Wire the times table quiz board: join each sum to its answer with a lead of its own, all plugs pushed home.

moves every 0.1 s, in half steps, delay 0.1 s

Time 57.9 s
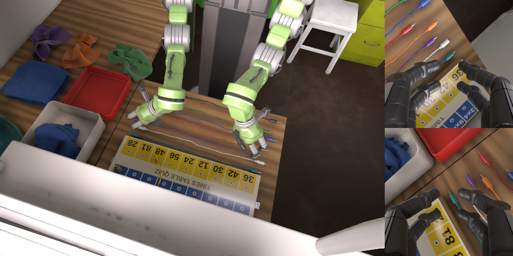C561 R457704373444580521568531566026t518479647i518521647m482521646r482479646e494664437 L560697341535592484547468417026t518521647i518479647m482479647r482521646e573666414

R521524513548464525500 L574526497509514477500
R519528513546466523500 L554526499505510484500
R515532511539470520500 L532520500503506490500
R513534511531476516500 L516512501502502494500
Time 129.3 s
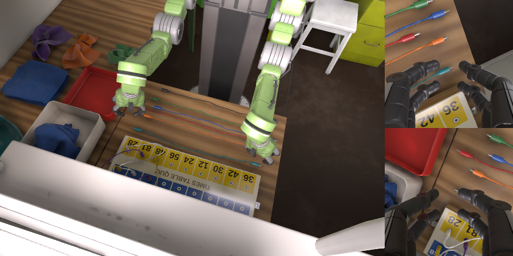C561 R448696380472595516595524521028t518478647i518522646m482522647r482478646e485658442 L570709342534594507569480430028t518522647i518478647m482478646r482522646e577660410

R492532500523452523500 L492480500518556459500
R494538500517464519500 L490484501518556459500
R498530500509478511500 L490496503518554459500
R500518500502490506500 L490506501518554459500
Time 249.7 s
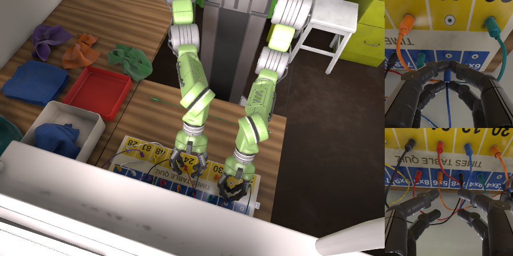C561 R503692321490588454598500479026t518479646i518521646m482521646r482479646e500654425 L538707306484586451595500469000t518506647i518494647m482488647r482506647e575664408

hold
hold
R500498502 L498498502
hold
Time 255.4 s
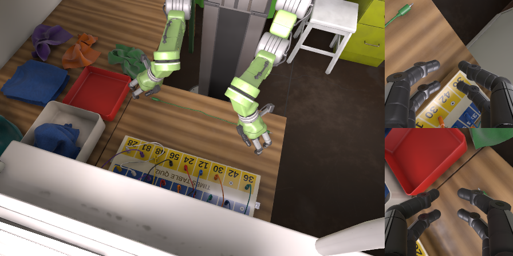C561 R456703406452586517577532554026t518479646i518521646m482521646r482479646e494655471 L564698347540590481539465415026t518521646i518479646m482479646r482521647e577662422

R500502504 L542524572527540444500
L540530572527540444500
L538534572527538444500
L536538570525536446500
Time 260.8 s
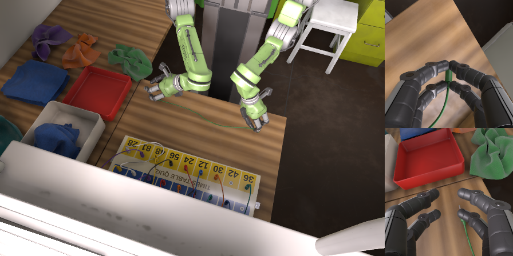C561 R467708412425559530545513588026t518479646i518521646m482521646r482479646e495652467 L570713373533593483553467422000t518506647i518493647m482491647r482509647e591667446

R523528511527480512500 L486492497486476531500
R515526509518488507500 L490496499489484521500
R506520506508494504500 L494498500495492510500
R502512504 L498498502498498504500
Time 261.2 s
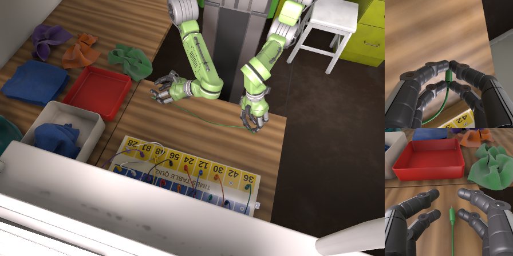C561 R471713414417547529533500594026t518479646i518521646m482521646r482479646e498653462 L567712372517596478570472434000t518506647i518493647m482491647r482509647e594668451

R502504502500498500500
hold
R500500502
R500502502t500502500i500498500m500498500r500501500
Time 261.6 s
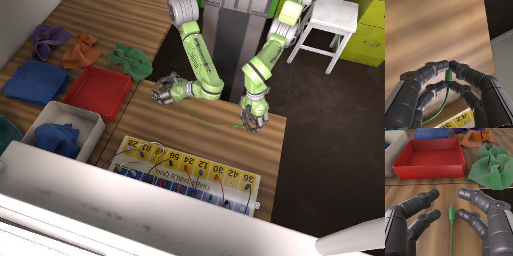C561 R472714414416546528532500595026t518479646i518521646m482521646r482479646e498653462 L567712372516596477570473434000t518506647i518493647m482491647r482509647e594668451

R498510504t500504500i500496500m500496500r500504500
R498522508500500498500t500504500i500496500m500496500
R497536510t500504500i500496500m500496500
R497542510498498498500t500501500i500499500m500499500r500500501
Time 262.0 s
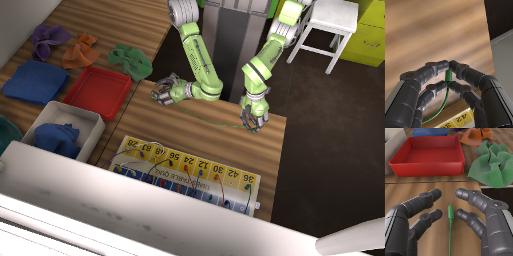C561 R471718415416547529532499595019t518483646i518517646m482518646r482482646e498655462 L567712372516596478570473434000t518506647i518493647m482491647r482509647e594668451

R498540508t500506498i500491497m500491497r500508498
R500534504t500501500i500499500m500499500r500501500
R500524502t500503499i500495498m500495498r500505498
R500514502t500498501i500503501m500503501r500499501
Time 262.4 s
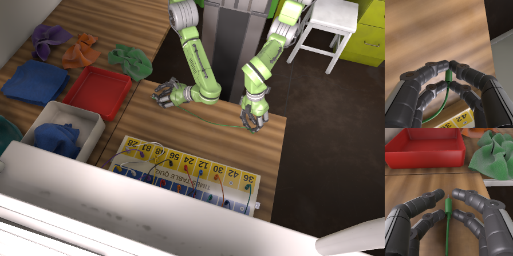C561 R471725416416547528531500595010t518487645i518512645m482512645r482486645e498659462 L567712372516596478570473434000t518506647i518493647m482491647r482509647e594668451

R500506502i500503501m500503501
Rm500503502r500498502
Rm500504502r500497502
hold
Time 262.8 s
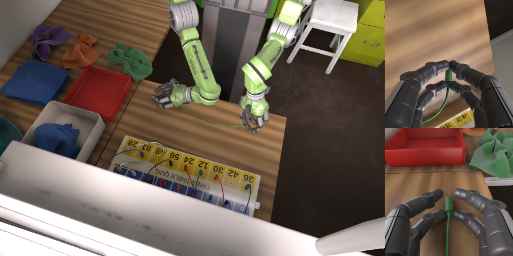C561 R471726416416547527531500595014t518485646i518515646m482513646r482487646e498660462 L567712372516596477570473434000t518506647i518493647m482491647r482509647e594668451

Rt500502500i500498500m500501501r500500501
Rt500504500i500496500m500497501r500503501
Rr500504501
Rt500504500i500496500m500496500r500504500
Rt500504501i500496501m500494500r500506500
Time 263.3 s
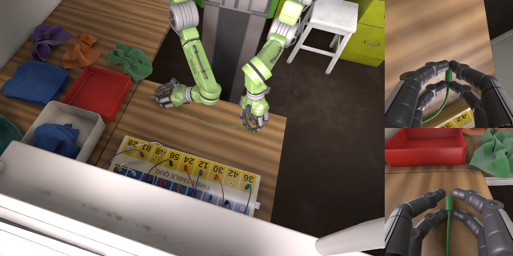C561 R471726416416547527531501595008t518489646i518512646m482513647r482488647e498660462 L567712372516596478570473434000t518506647i518493647m482491647r482509647e594668451

R498506504502500500500t500504500i500496500r500507499
Rt500505500i500495500m500494500r500507499
Rt500502500i500497500m500498499r500503499
R496506506t500503499i500495498m500493497r500508497
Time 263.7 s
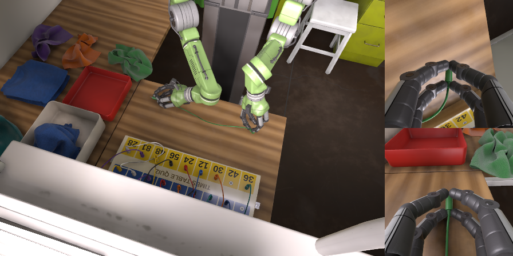C561 R471726416416547527531501595000t518493647i518508647m482510648r482490648e499660461 L567712372516596478570473434000t518506647i518493647m482491647r482509647e594668451

Rr500508496
R498504506t500504498i500495497m500492497r500510496
R500492506500502498500i500495498 L496498502
R500478506498504498500 L492498502
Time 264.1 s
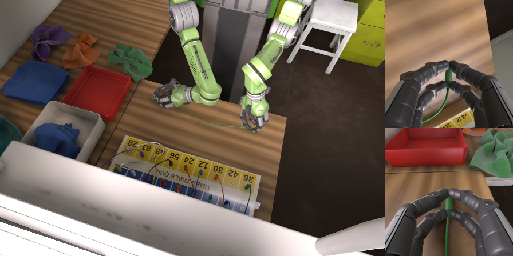C561 R471726416416547527531500595000t518494646i518507646m482508647r482490647e499660461 L567712372516596478570473434000t518506647i518493647m482491647r482509647e594668451

R504462502490508495500r500509497 L492498504
R506456504481514491500 L494500504
R506462504479516489500
R502472502484514493500
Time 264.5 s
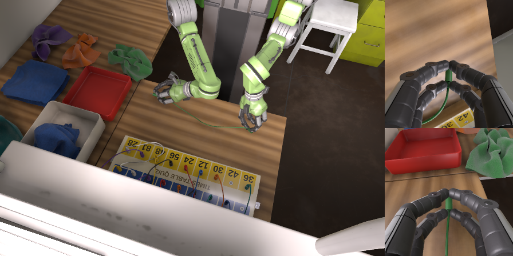C561 R472719416421554528538507592000t518494646i518507646m482509647r482491647e497657465 L565712373517596478570473434000t518506647i518493647m482491647r482509647e594668451

R500486500492508496500
R500494502
hold
hold
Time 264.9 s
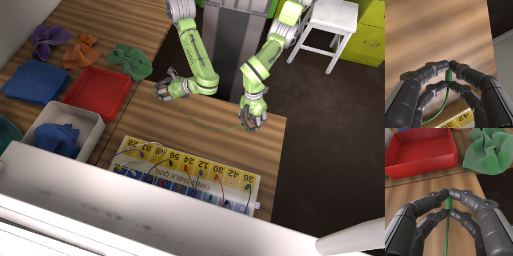C561 R472716417424558529543511590000t518494646i518507646m482509647r482491648e496655467 L565712373516596478570473434000t518506647i518493647m482491647r482509647e594668451

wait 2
R502496494494504498500 L500494498498498502500
R503488486488510495500 L500490492498496504500
R505478476477518487500 L501484486496496508500
R506470466467524484500 L503478480495494510500
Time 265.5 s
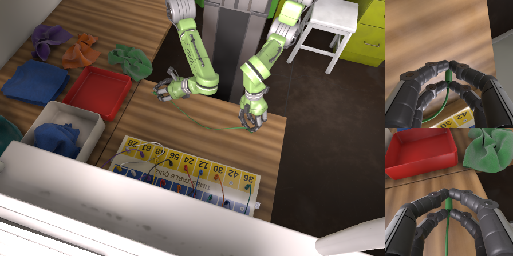C561 R473716415426560529545514588000t518494646i518507646m482509647r482491648e496655467 L565711372515596477571473435000t518506647i518493647m482491647r482509647e594668451

R507464455459530481500 L503472476493492514500
R509460449452536477500 L502468472493492516500
R511456445448538475500 L502466470493490516500
R511458445450538475500 L502464470491490517500
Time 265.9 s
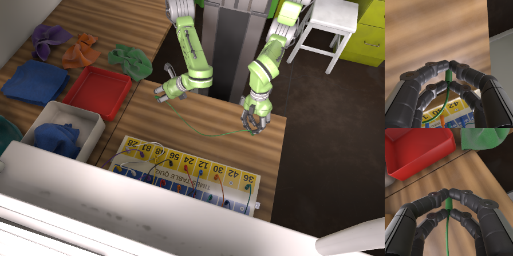C561 R475709406441577524565528570000t518494646i518507646m482509647r482491648e496655466 L565706367507596474577478440000t518506647i518493647m482491647r482509647e592669450

R513458445450538475500 L502464470491490517500
R513460445450536475500 L502466470491490517500
R515460445448536475500 L500466468493490516500
R517460443448538475500 L502468470493492516500
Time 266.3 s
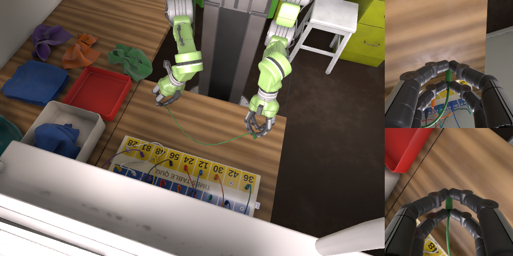C561 R478701394461592506586534538000t518494646i518507646m482509647r482491648e495658465 L565699360498595468583484447000t518506647i518493647m482491647r482509647e590669447

R526464440452536477500 L504468468493492514500
R538468440457532479500 L508470465493492514500
R558472436461528482500 L516476463493492512500
R578476433467524484500 L524480460495494510500
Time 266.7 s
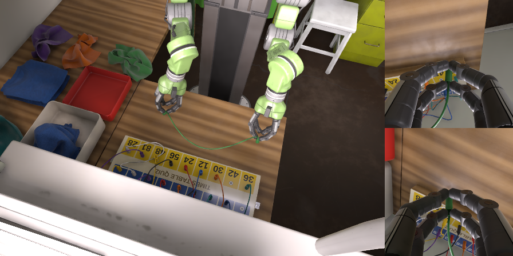C561 R484694380476595482597525504000t518494646i518507646m482509647r482491647e495662463 L566692353490593464588491453000t518506647i518493647m482491647r482509647e588669442

R600482430473520486500 L529484458496496508500
R614486427477516489500 L531486456496496506500
R620488426479514489500 L533488454496496506500
R620488426479512489500 L535488454496496506500
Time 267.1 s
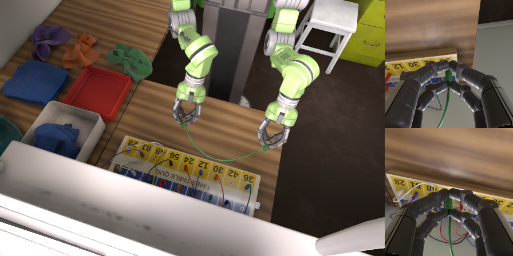C561 R503690365481592467598515484000t518494646i518507646m482509647r482491647e499664454 L571689343485591461590496456000t518506647i518493647m482491647r482509647e588668436

R616490425479512489500 L533488452496496506500
R609494421481512491500 L529490450496496506500
R595502414486508493500 L523494446496498504500
R583512409488506495500 L519498443496498502500
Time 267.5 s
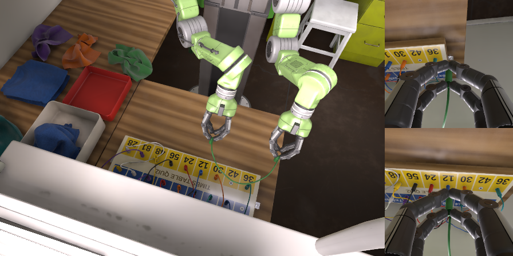C561 R527688349483588457596506473000t518494646i518507646m482509647r482491647e508661441 L578687333482589458591499459000t518506647i518493647m482491647r482509647e589668427

R565524412492504495500 L513504443
R547534421494502496500 L507508447
R530546440 L504510460
R518554461 L500512474498498502500
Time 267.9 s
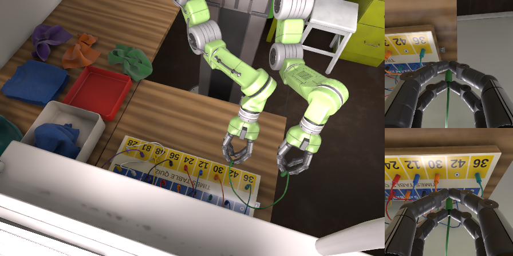C561 R541693330483586453595501469000t518494646i518507646m482509647r482491647e517654427 L582688320481588457591500459000t518506647i518493647m482491647r482509647e590666417

R505556482 L499514486
R500552494 L498514496
R496542500 L498510500
R496528502 L498506500
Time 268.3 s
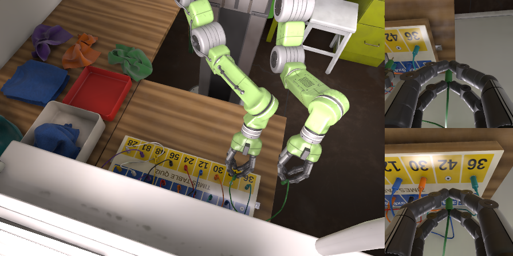C561 R544704324483586452595501469000t518494646i518507646m482509647r482491647e519652423 L582692316481588457592501460000t518506647i518493647m482491647r482509647e590666415

R496514502
hold
R498500502498500500500
hold
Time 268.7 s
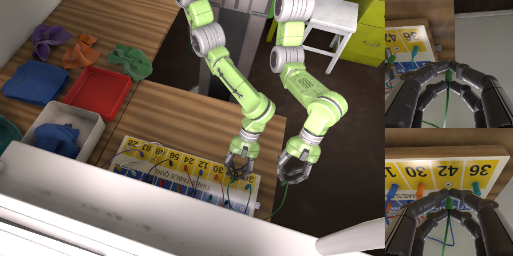C561 R544708323484586452595501469000t518494646i518507646m482509647r482491647e519652423 L582693316481588457592500460000t518506647i518493647m482491647r482509647e590666415

hold
hold
hold
R498498504 L498498504
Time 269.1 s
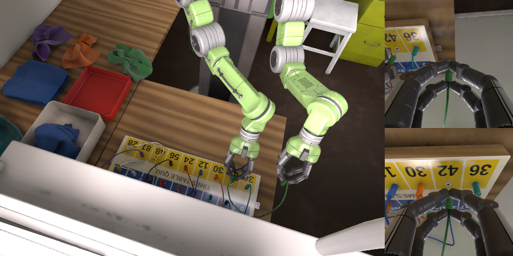C561 R544708323484586451595501469000t518494646i518507646m482509647r482491647e519653423 L582693316481588457592500460000t518506647i518493647m482491647r482509647e590666415

hold
L498496504
R498498502 L498496502
hold
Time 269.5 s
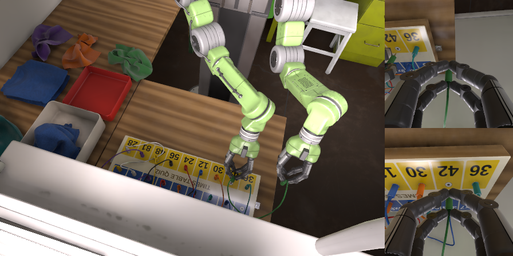C561 R544708323484586451595501469000t518494646i518507646m482509647r482491647e519653423 L582692316481588457592500460000t518506647i518493647m482491647r482509647e590666415

hold
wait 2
R498504504
R498512506
R498520506
